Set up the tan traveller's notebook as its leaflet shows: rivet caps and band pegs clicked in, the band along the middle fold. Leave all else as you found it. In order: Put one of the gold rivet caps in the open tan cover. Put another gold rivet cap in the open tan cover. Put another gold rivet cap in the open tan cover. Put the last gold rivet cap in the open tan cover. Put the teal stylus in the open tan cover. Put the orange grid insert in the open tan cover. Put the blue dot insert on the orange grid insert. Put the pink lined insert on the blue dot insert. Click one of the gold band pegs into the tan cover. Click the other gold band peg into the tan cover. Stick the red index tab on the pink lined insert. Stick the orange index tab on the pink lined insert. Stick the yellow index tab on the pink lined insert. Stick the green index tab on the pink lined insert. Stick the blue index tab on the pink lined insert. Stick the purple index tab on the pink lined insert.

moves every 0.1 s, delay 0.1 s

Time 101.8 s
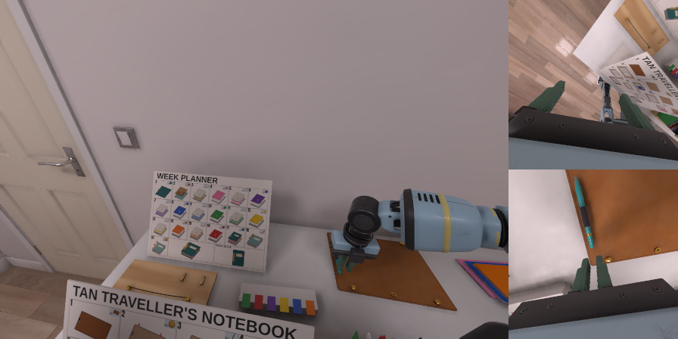C529 R570632341500600500599500484020e626555296 L397556271501600501595499530093e363529204

R500491500500500500540 L488502536500500500460
R500499500500500500540 L488501536500500500461
R500500500500500500540 L489500533500500501500
R500500500500500500540 L493500520
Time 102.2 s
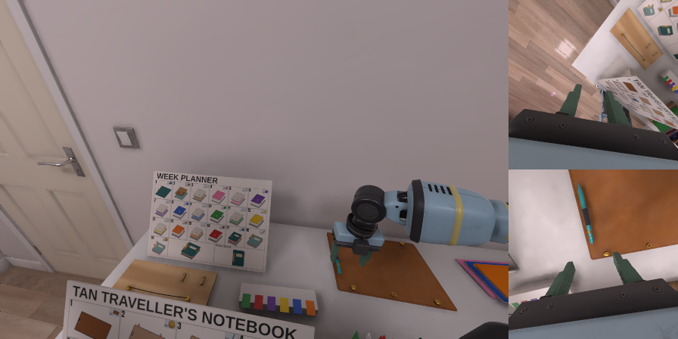C529 R570627341500600500599500484077e627553294 L392556286501600500595499530035e365526215

hold
hold
hold
hold
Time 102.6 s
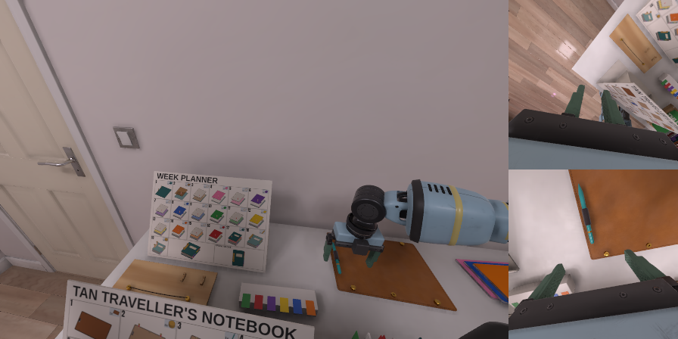C529 R570627341500600500599500484110e627553294 L391556290500600500595500530032e366525220

L500500501 B499497498
B498493496
B496488493
B495483490
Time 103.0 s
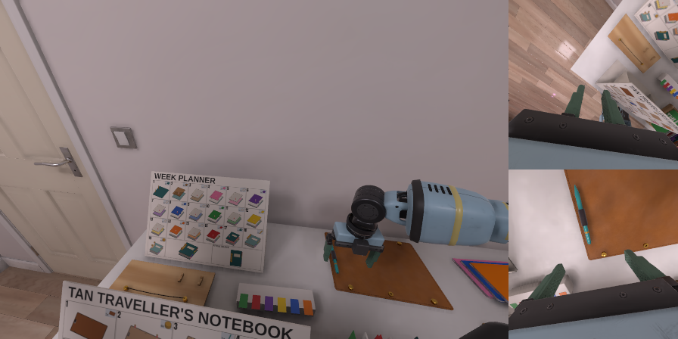C529 R570627341500600500599500484110e628553294 L391557290500600500595499530032e366525220

B493478487
B492475485
R501500500 B490472483
B489469481
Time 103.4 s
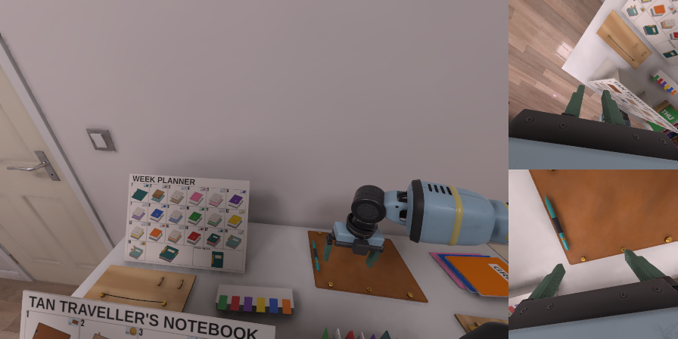C529 R570627341500600500599500484110e628553294 L391556290500600500595500530032e366525219

B489467480
B489465479
B488464478
B488464478
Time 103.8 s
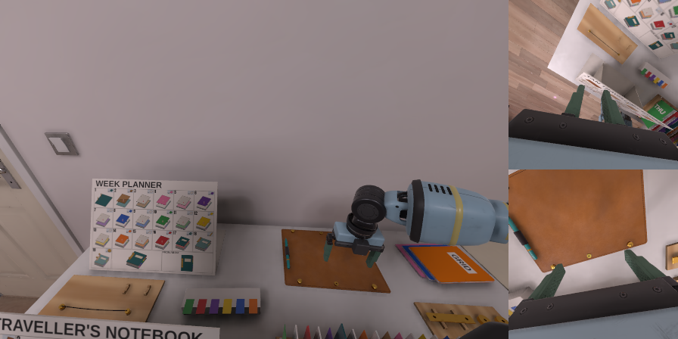C529 R570627341500600500599500484110e625553295 L391556290500600500595500530032e364525218

B488465479
B488466480
B489468481
B491471483
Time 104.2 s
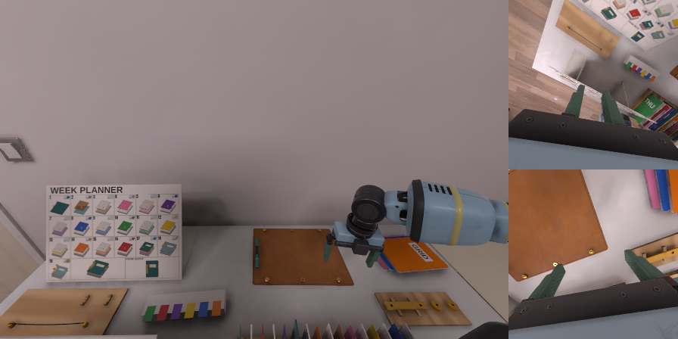C529 R570627341500600500599500484110e627553294 L391556290500600500595500530032e366525220

B492474484
B493478487
B494482489
B495487492
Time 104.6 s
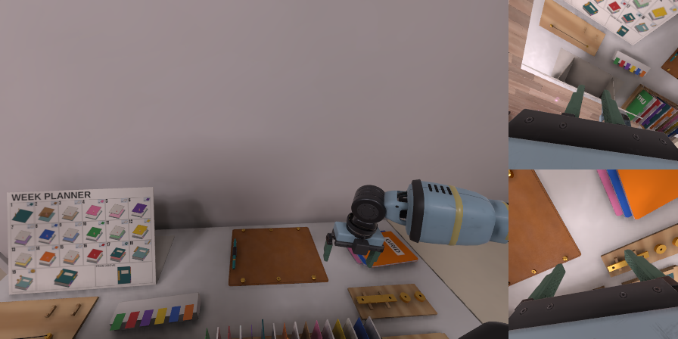C529 R570627341500600500599500484110e626553294 L391556290500600500595500530032e364525219

B497492495
hold
B500497498
B500494496
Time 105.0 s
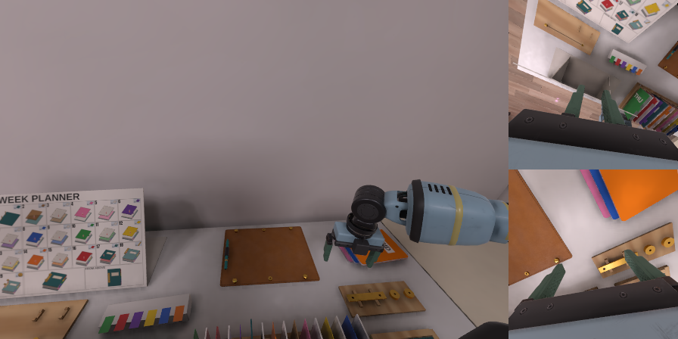C529 R570627341500600500599500484110e628553294 L391556290500600500595500530032e366525220

B499489494
B499484491
B498479488
B498475486
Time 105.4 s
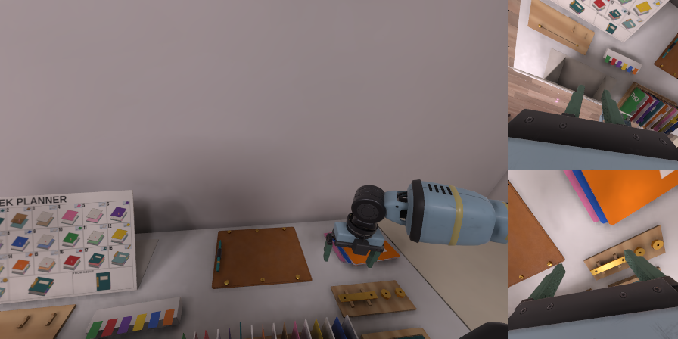C529 R570627341500600500599500484110e626553294 L391556290500600501595499530032e365525219

B498472484
B498469482
B497467481
B497466480
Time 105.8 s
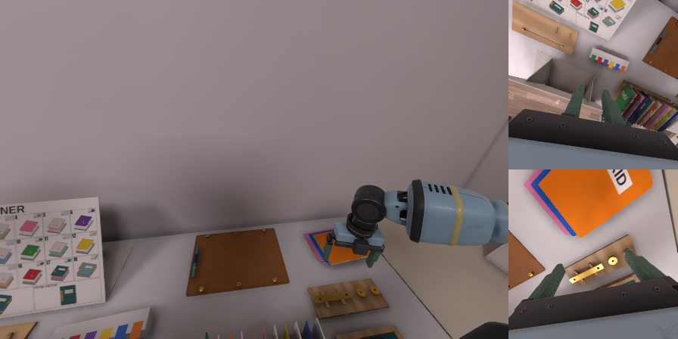C529 R570627341500600500599500484110e627553294 L391556290500600500595500530032e366525219

B497465479
B497464479
B497464480
B497465480
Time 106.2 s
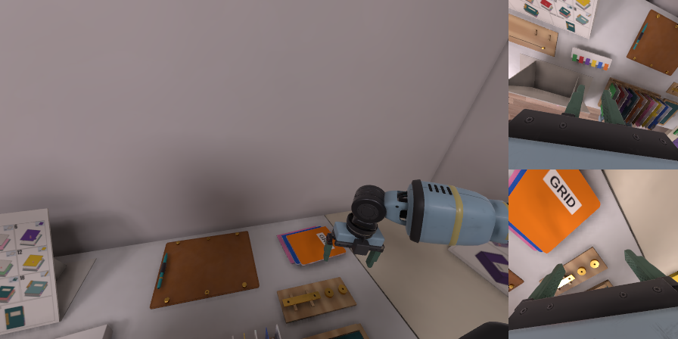C529 R570627341500600500599500484110e627553294 L391556290500600500595500530032e366525219

B497467481
B497469482
B498472483
B498475485
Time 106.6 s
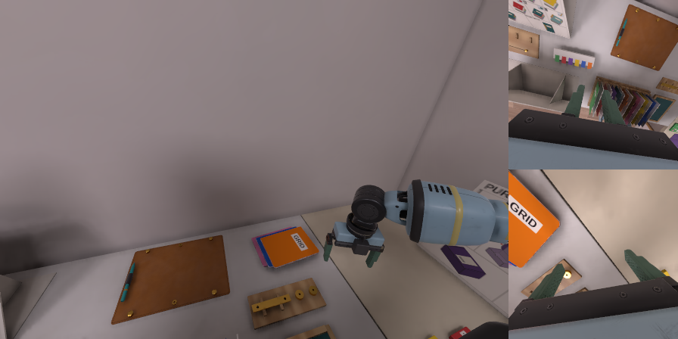C529 R570627341500600500599500484110e625553294 L391556290500600500595500530032e364525218

B498479488
B499483490
B499487492
B499492495
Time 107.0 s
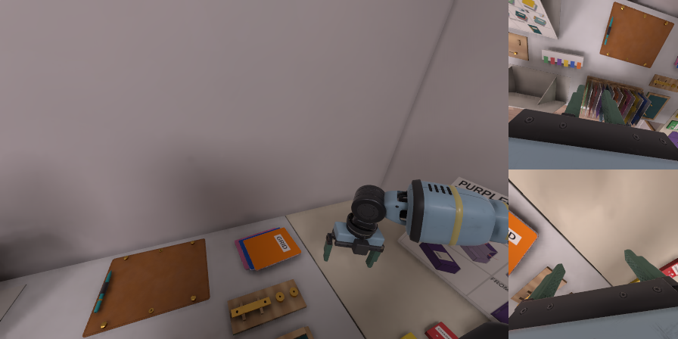C529 R570627341500600500599500484110e626553294 L391556290500600500595500530032e365525219

B500496498
hold
hold
hold
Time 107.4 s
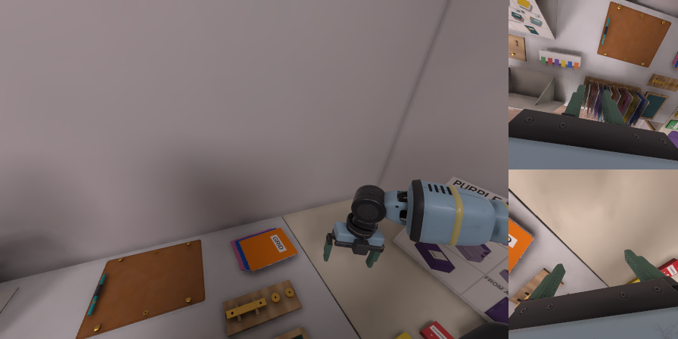C529 R570627341500600500599500484110e627553294 L391556290500600500595500530032e366525220

hold
R488502504499488503500 L517511513504511499500
R475504509499476505500 L532522526508522498500
R470505511499473506500 L538526531509525498500
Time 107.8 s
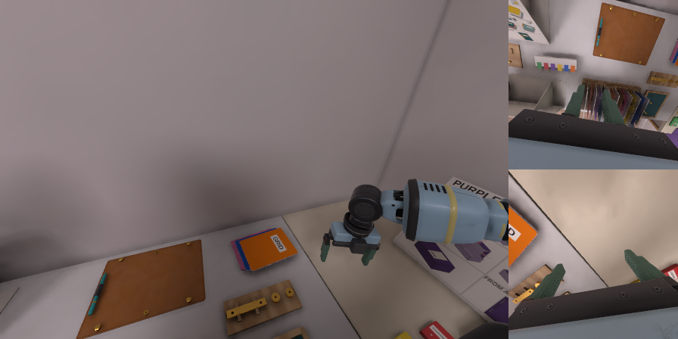C529 R566627343497600499600503497110e626553296 L396560294502600504598498519032e366526221

R471504511499473507500 L538525530510525498500e505505520
R471503511500473507500 L538525529510525499500
R471504510501473507500 L538524529511525500500
R471504510502473508500e481502515 L538524530512525500500
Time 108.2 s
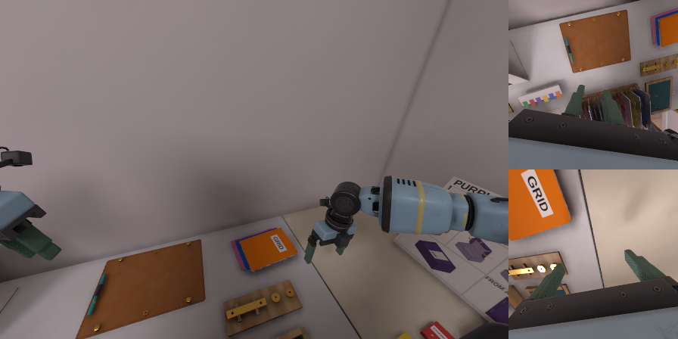C529 R553629347489599495592513538110e618555303 L413571307508598516598496480032e368528230

R471504510503473508500 L538525530512525501500
R471503511503473508500 L538525530512524502500
R472505510503473508500 L538526530512524503500e513511527
R471504511504473509500 L538525530513524504500e514510526
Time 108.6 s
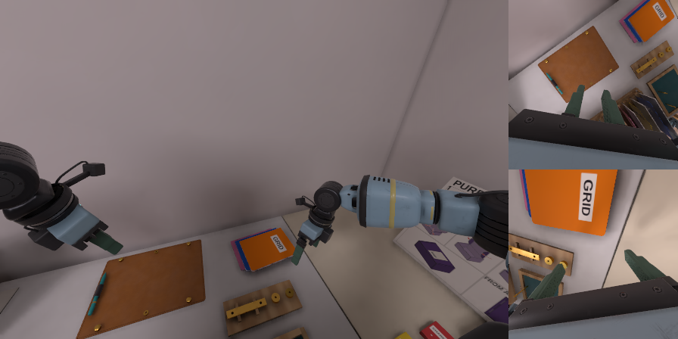C529 R538632352478597491562521576110e608558311 L432583322515594531581506441032e374534245

R471503510505474509500 L538525530513524504500e515513526
R471503510506474509500 L537525530514523505500e517514526
R471503511506474509500 L537524530515522507500
R471504510506474509500 L538524529515522507500
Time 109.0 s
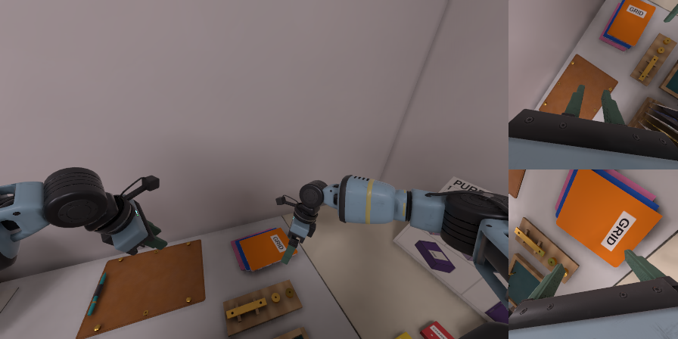C529 R525633357470594487523521595110e598562315 L449594335521588543555526420032e382540257

R472505510507474509500 L538525529514522507500
R471503511508475510500 L537524530515522508500
R471503511509475511500e476508507 L537524530516521509500e528514524
R471504510509475511500 L537525529516520510500
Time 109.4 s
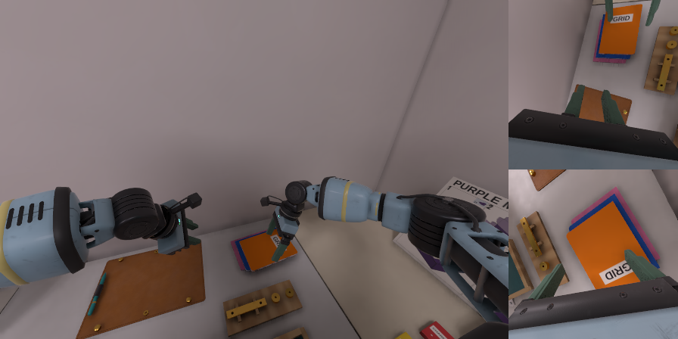C529 R514635361462591484487512598110e590566318 L463603346526581552527546415032e390546265

R473503510508477510500 L538524529516520511500
R484502505505486506500 L537524529516519511500
L536524530517518512500
L538524529517518512500
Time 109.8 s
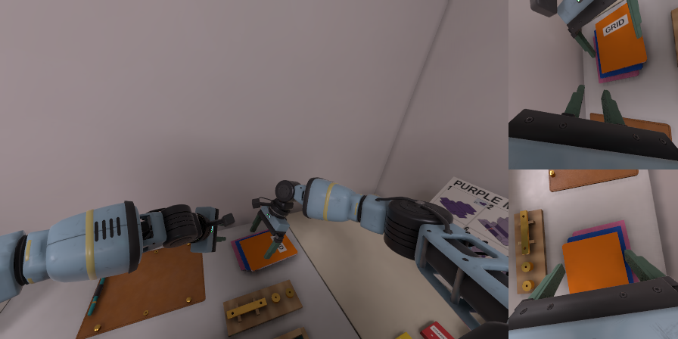C529 R505636364457588481460500592110e580570320 L482615361531571563489569428032e408556277

R500500500 L536522527516517512500e540517514
L521513517511510507500e525509508
Le508504502
R500499500 L498499501501500501500
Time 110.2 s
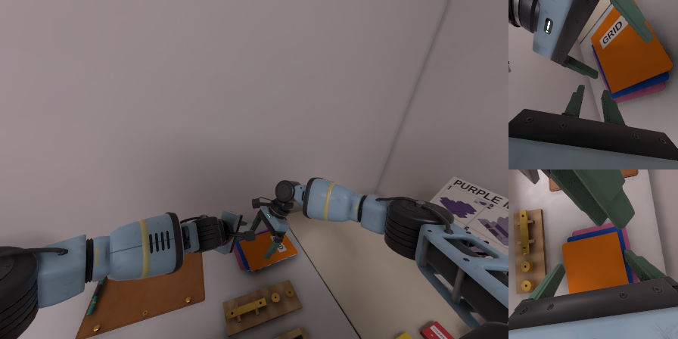C529 R505636364457588481461500592110e580570319 L492621368535564568471577442032e419560281

L499500500
hold
hold
hold
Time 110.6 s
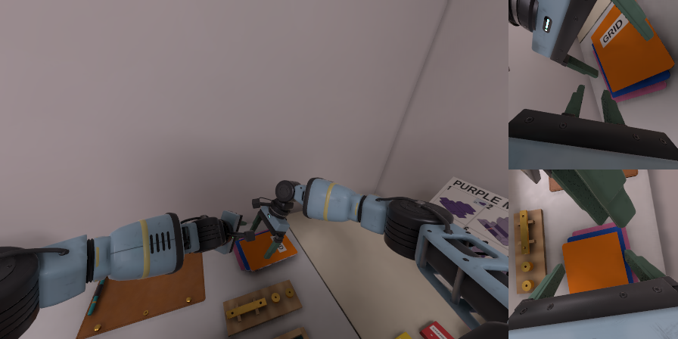C529 R505636364457588481461500592110e580570320 L492622368534564568471576442032e419560281

hold
hold
R499508498 L505500498
R499515497 L508499496
R499516497 L506499497
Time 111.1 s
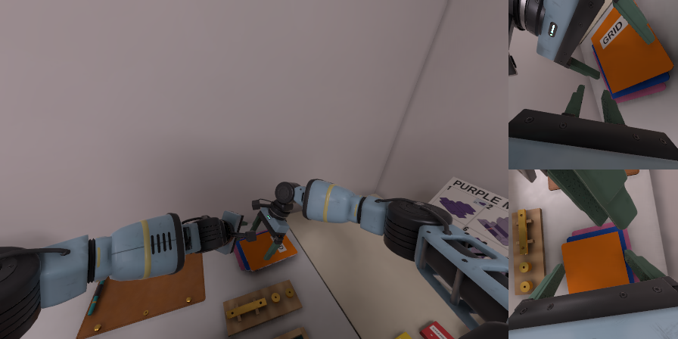C529 R505639363457588481461500592110e580572319 L494621367534564568471577443032e420560281

R500513498
R500511499
R500510500
R500510500
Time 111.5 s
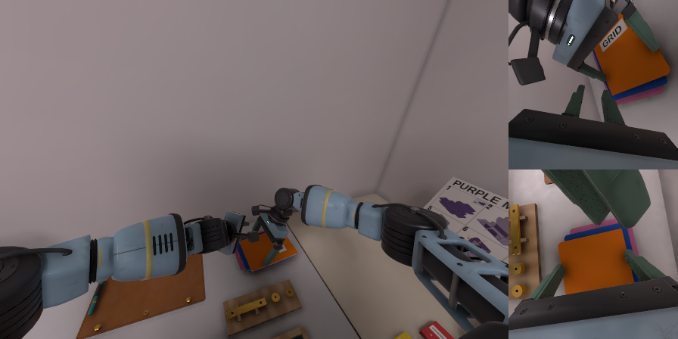C529 R505642363456588481461500592110e579574319 L494621367534564569471577443032e420560282

hold
hold
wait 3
L499500502
L499501503
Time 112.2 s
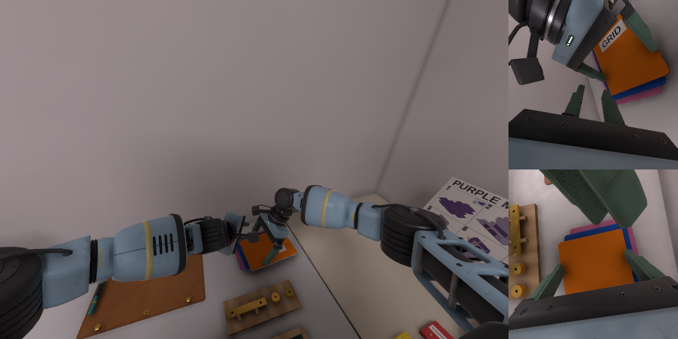C529 R505642363456588481461500592110e579574319 L494621367534564569471577443032e420561282

hold
hold
hold
R500510500501503499500
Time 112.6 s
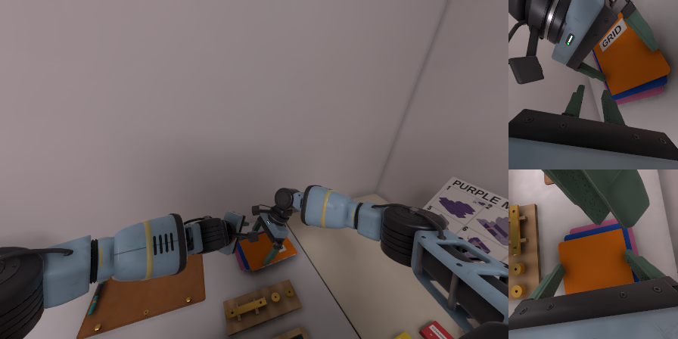C529 R505642363456588481461500592110e579574319 L494621368534564569471577443032e420561282

R500510501500506499500
R499510503500511499500
R499510504500515499500e508499499
R500510505500516499500
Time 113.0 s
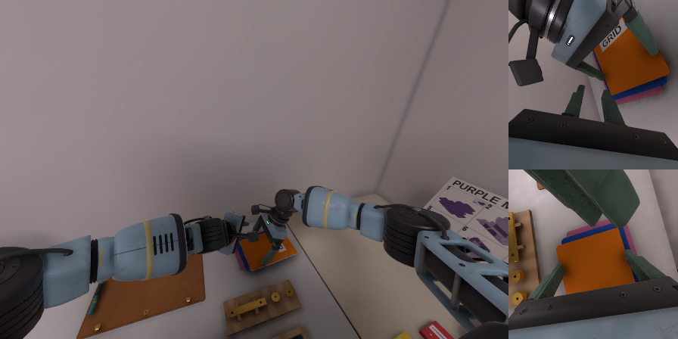C529 R504642364455588486471500596110e580574319 L494621368534564569471577443032e420561282

R500510506500517499500
R501510506500517499500
R501510506500517499500
R501510505499517499500
